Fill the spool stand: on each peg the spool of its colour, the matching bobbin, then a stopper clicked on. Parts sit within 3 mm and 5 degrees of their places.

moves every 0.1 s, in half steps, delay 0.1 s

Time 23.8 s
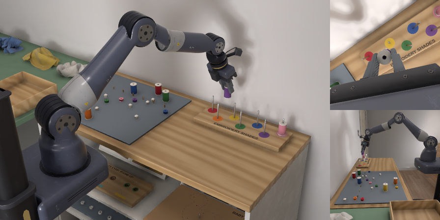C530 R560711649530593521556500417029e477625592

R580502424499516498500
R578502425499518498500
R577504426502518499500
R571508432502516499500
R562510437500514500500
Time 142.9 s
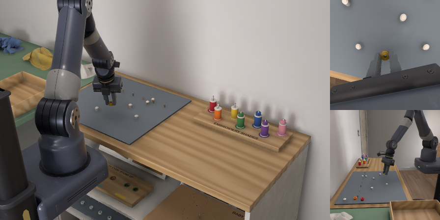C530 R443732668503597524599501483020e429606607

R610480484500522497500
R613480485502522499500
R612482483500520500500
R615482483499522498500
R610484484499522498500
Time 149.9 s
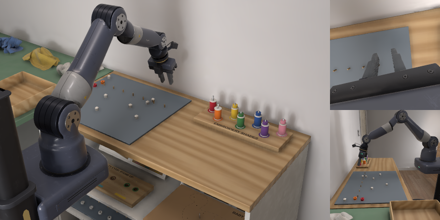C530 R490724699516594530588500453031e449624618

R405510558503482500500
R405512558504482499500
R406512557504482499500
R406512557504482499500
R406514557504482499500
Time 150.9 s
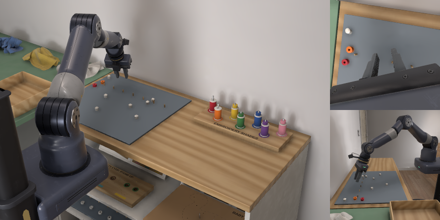C530 R439732731506592539599500485031e426639634

R411520553506484500500
R420520545504484499500
R436520536503488500500
R456518525503492500500
R473514515503494500500
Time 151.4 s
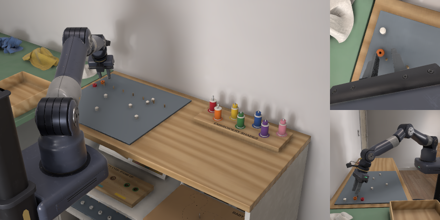C530 R419738742502591541600500496031e417653640

R487508506
R497504500
hold
hold
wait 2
R503496497
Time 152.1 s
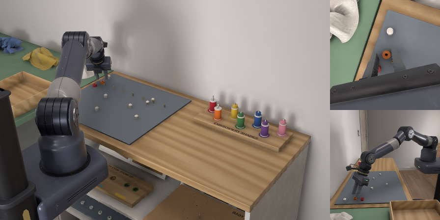C530 R418740743501591542600500498031e416655640

hold
hold
hold
R499506498
R499514498
R499520498
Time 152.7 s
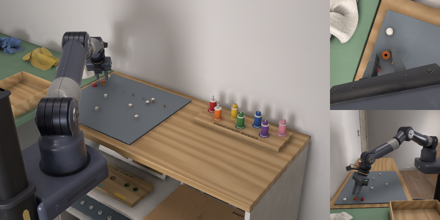C530 R418741744501591542600500498031e416655640

R500520497
R500514497
R502506499
hold
hold
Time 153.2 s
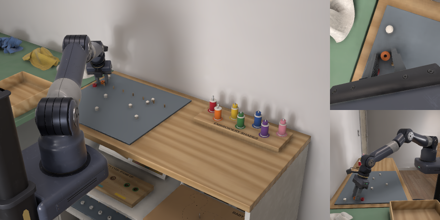C530 R418745744501591542600500498031e416659641

R500496497500500500484
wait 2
R500498497
hold
R500494497
R500486497
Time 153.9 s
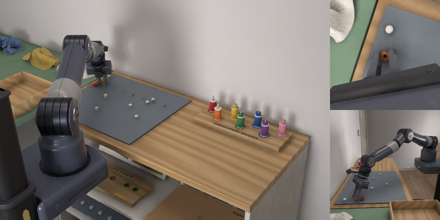C530 R418745744501591542600500498019e416659641

R502472496
R508462493
R529460478500506500500
R551464461500510500500
R574466448500514500500
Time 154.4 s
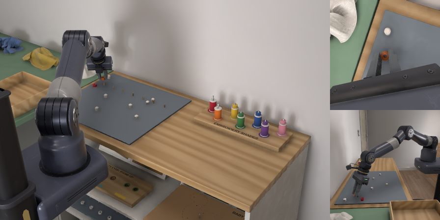C530 R422738741502591542600500495019e419648638

R583470440500516500500
R590472433500518500500
R592474432500518500500
R593478433500520500500
R592480435500520500500
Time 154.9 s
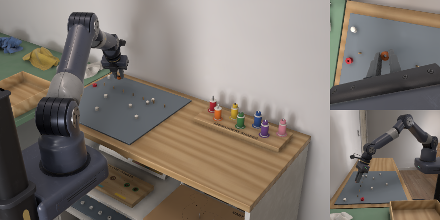C530 R443731726508590542598500481019e427633631

R593480433500518500500
R592480432500518500500
R593480431499518498500
R592482432499518498500
R595482432500520500500
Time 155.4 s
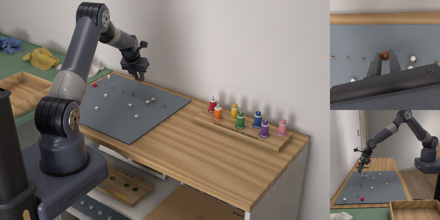C530 R470726708516590540593500463019e440621619

R593482431500520500500
R592484432500518500500
R592484432500518500500
R593486431500520500500
R593486431499520498500
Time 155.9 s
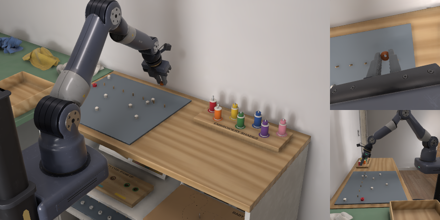C530 R495722690522590537585501447019e450617610

R593486431499518498500
R593488431500518500500
R592490432500518500500
R590490433500520500500
R592492432500520500500
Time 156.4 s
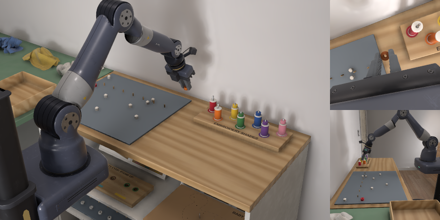C530 R518719674527591532576500435019e459616603

R589494435500518500500
R584498436499516498500
R575500443499516498500
R556504457500512500500
R538506470500508500500
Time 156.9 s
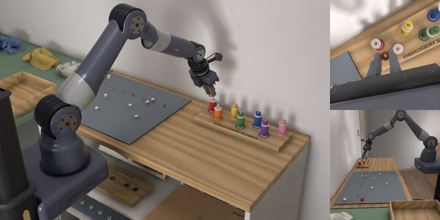C530 R543719656532591527563500422019e470620595

R520508483
R506506492500502497500
hold
hold
hold
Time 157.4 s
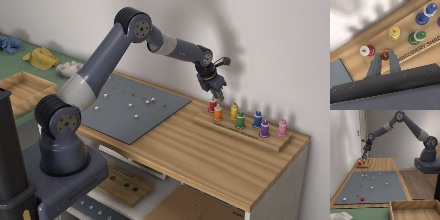C530 R547720654534590526561500421019e472621595

hold
hold
hold
R497500500
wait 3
R499508498
R499518498
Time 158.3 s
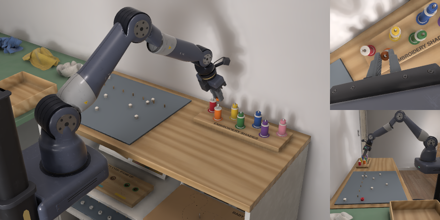C530 R547721654534590526561500421019e472621595

R499518498
R499514498
R499512498
R499514498
R497516497
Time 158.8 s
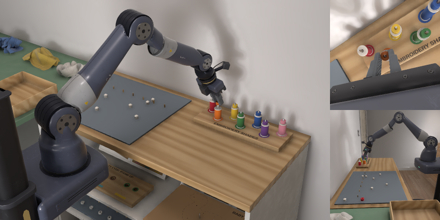C530 R547725654534590526561500421019e473623596

R499522498
R500514497
R499510498
R499504498
hold
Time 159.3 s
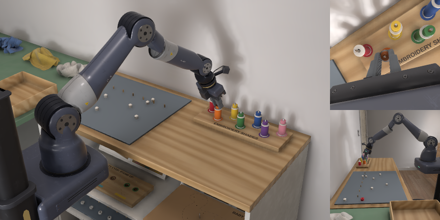C530 R547730654534590526561500421019e474625597

hold
R499498498501500502512
hold
R499498498500500500500
hold
R499496498
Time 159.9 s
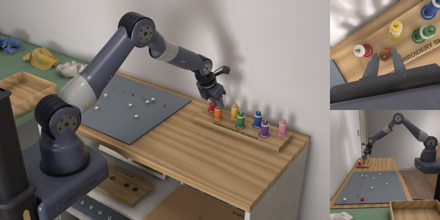C530 R547730654533591526561500421031e474626597

R499490498
R496480501
R487466506500498500500
R466460519498494501500
R441464535498488501500
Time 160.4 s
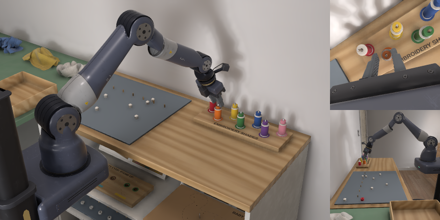C530 R545725655533591526562500421031e471622597

R420476548498484501500
R406486557498482501500
R403492559498482501500
R402496560500480503500
R402500558500480503500
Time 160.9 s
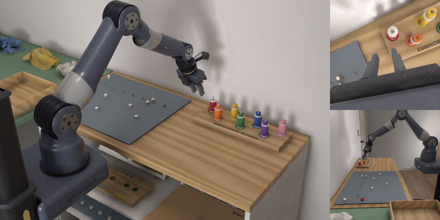C530 R525720667529591529572500430031e462616601

R402504558497480503500
R400504559497480503500
R402506558498480501500
R402506558498480501500
R403508556500482503500
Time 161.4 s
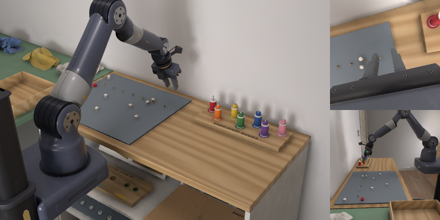C530 R496722685521592532584499446031e448615610

R402510558500482503500
R405510558498480501500
R406510557498480501500
R403512556498482501500
R403514556498482501500
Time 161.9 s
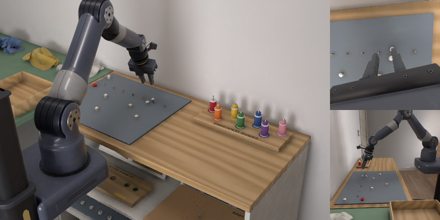C530 R469725700514593533593500462031e438619619

R403514556498480501500
R403514556498480501500
R405514555498482501500
R405516555498482501500
R406518554498480501500
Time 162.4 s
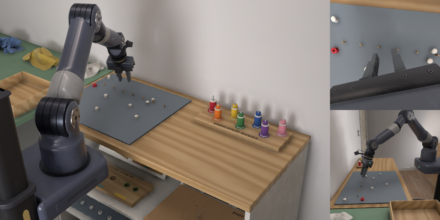C530 R443729716508594533598500479031e426629628

R405520555498480501500
R409520554498482501500
R412522551498482501500
R418522546498484501500
R432522537500486500500
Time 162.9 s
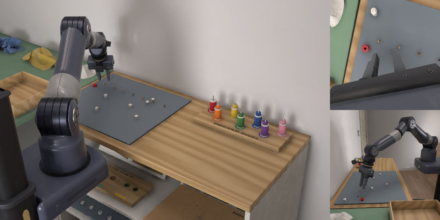C530 R418735731501595531600500496031e416645637

R452520528500490500500
R473516515
R490510506501498502500
R497502500
hold
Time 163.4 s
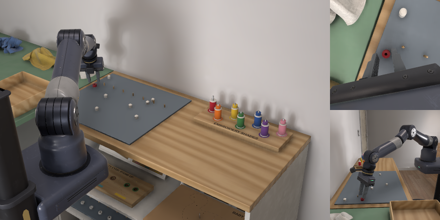C530 R409740736499595531600500502031e412653640

R500498497
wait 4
R502498496
hold
hold
hold
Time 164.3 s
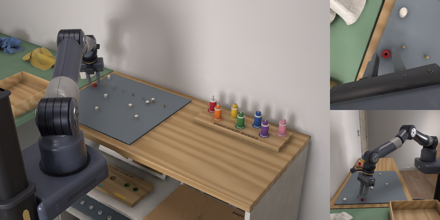C530 R409740736499595531600500503031e412653640

R502504499
R502512499
R502520499
R500520497
R500512497
R500504497
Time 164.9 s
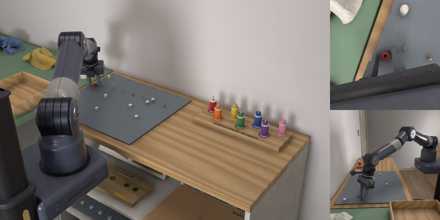C530 R409745736499595531600500503031e412656640

hold
R500500497500500500485
hold
hold
hold
